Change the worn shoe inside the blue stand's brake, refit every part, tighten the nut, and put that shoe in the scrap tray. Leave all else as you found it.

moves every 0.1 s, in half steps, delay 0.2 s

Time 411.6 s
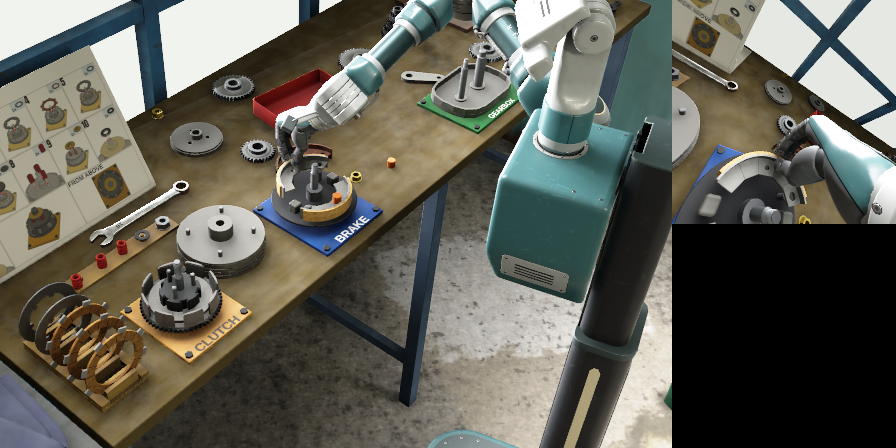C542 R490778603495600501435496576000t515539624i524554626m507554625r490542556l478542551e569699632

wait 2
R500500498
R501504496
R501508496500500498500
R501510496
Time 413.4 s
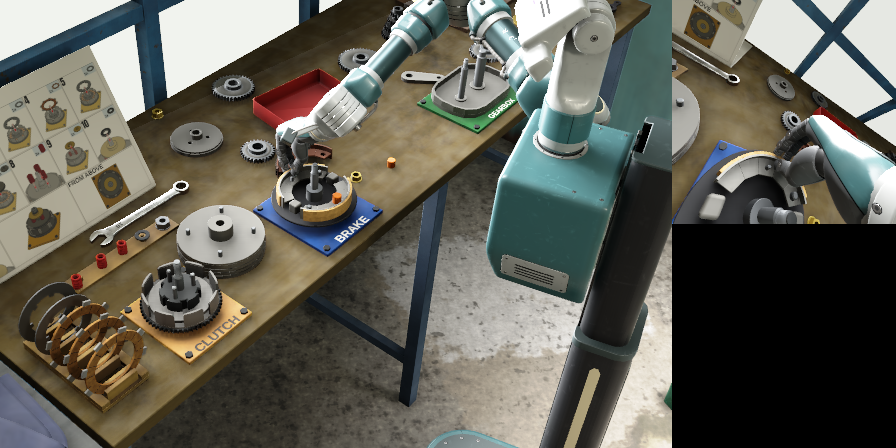C542 R489783603495600501436496576002t515538624i524554626m502554625r490543556l478542551e567701632

Rt500499499i500502499m501502499
Rt500498499i500502499m500502499
Rt500492500i500508500m500509500r500498503l501498502
Rt500491500m500508500r500497504l500499503
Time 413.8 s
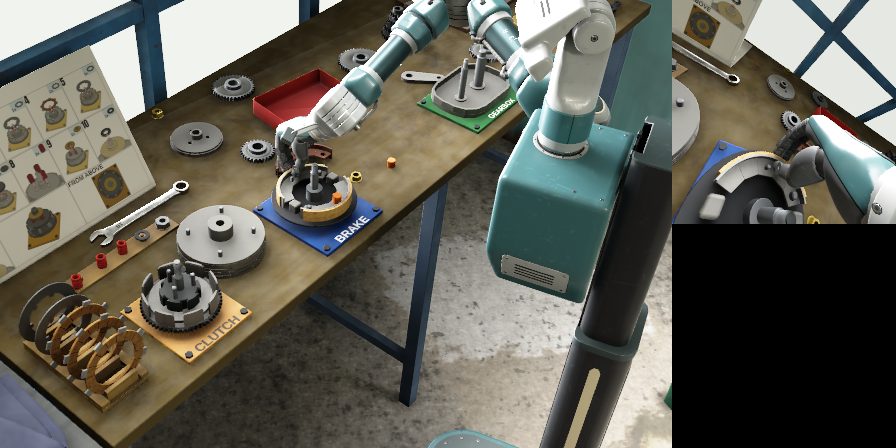C542 R490783603495600501436496576007t515535624i524557625m506557625r490543556l478542551e567701632

Rt500491500r500498507l501498506
Rt500494501m500501500
R503488496r500500504l500500503
R503470496r500500502l500500502
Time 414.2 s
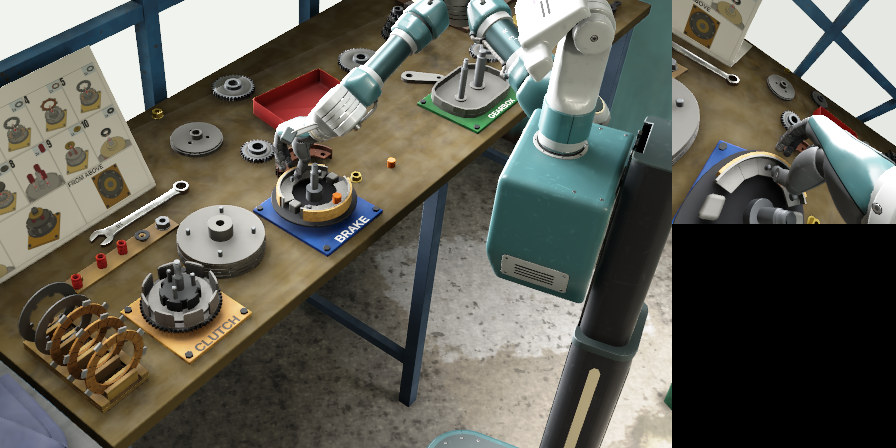C542 R490783603495600501436496576023t515527624i524564626m506565625r490540563l479539557e567701632

R500442498t500502500r500500502l500500502e516468499
R500418498t500504500r500500502e523456498
R500414498
R500428498
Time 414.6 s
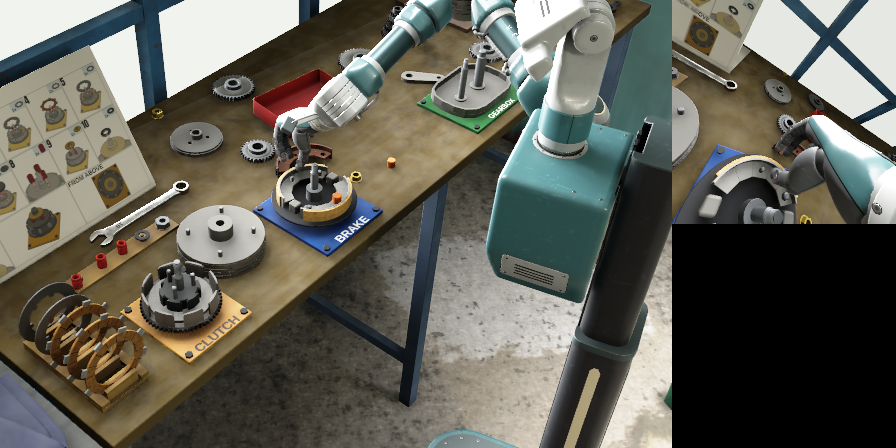C542 R490773603495600501436496576023t515527624i524564626m506564625r490540565l478539559e570696632

R500454498t500501500
R500478498
hold
hold
